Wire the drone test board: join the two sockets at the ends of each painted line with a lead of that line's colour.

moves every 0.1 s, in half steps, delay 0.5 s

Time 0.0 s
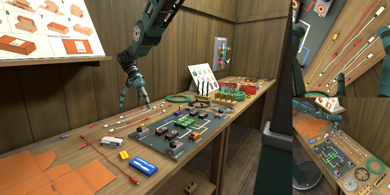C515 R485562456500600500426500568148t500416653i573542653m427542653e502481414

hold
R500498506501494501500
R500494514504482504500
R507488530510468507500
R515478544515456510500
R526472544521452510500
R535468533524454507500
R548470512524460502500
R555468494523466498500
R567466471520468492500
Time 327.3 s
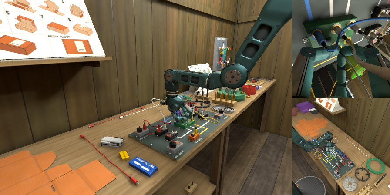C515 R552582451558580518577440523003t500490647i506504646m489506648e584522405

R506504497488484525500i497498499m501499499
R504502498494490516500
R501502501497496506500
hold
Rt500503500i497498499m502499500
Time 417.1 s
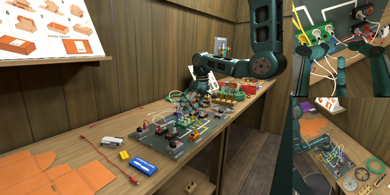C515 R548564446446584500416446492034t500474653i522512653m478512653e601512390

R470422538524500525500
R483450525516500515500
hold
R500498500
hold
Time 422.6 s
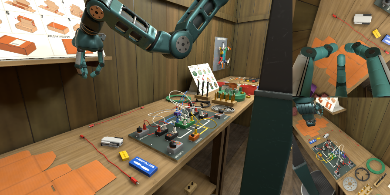C515 R445515402478595524564532431018t500483653i515508652m485508652e525493398

R500550500e503546500
R500556500e504548501
R500550500e503546500
R500544500e500544500
R500540500e500544500
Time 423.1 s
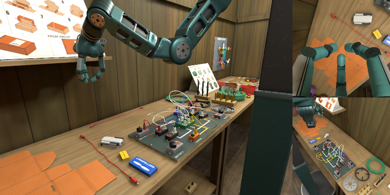C515 R445521402478595524564532431018t500483653i515508652m485508652e526498399

R500544500e500544500
R500546500e500544500
R500544500e500544500
R500542500e500544500
R500544500e500544500
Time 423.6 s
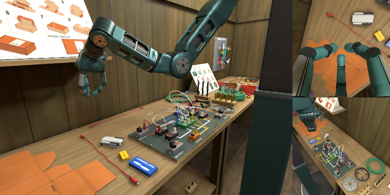C515 R445534402478595524564532431018t500483653i515508652m485508652e526509399

R501544501e500544500
R501544501e500544500
R500540500e500544500
R500542500e500544500
R500542500e500544500
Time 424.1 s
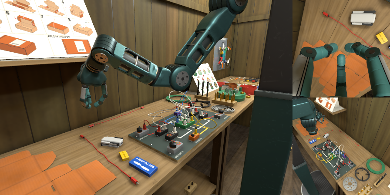C515 R445545402478595524564532431018t500483653i515508652m485508652e526521399

R500546500e501544499
R500542500e500544500
R500544500e500544500
R500542500e500544500
R500542500e500544500
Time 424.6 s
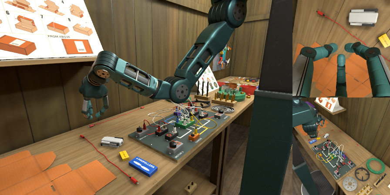C515 R445556402478595524564532431018t500483653i515508652m485508652e526532399

R500540500e500544500
R500536500e499542499
R500528500e499536499
R500518500e499524499
hold
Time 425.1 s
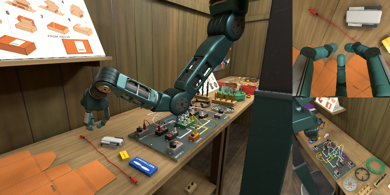C515 R445568402478595524564532431018t500483653i515508652m485508652e526543399

hold
hold
hold
R496502504
R482504519
